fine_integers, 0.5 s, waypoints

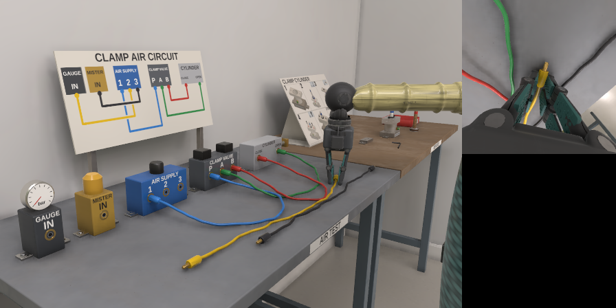R 627 -431 18, 0 0 -100, -90 -44 0, 14. Camera 52 607 377, 67 -70 -25, -72 -69 0
62701,-43101,1793,26665,-16585,53,1443

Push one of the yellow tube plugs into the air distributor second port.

62818,-42575,4413,26717,-16548,439,45
